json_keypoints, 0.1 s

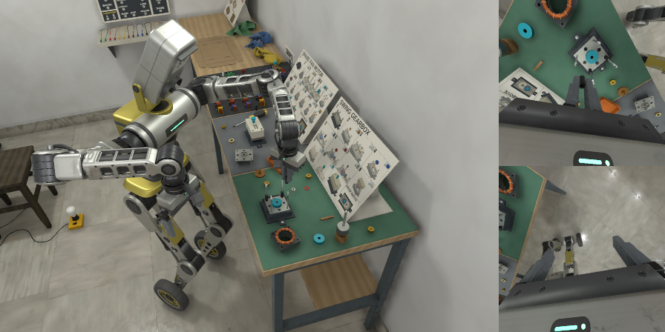R 380 -309 292, 0 0 -100, 0 -100 0, 110. L 511 74 172, -1 1 -100, -98 18 1, 11. Base. Camera 890 -757 1055, -40 63 -67, 86 50 -5
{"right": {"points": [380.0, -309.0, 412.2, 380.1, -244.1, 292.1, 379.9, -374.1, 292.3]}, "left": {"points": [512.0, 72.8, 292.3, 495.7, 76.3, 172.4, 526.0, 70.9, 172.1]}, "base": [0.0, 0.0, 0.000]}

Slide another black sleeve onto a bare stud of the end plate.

{"right": {"points": [379.8, -308.9, 412.8, 379.9, -243.9, 292.7, 379.8, -373.9, 292.8]}, "left": {"points": [525.4, 53.8, 293.3, 515.1, 56.1, 173.3, 535.2, 52.5, 173.3]}, "base": [0.0, -0.1, 0.000]}
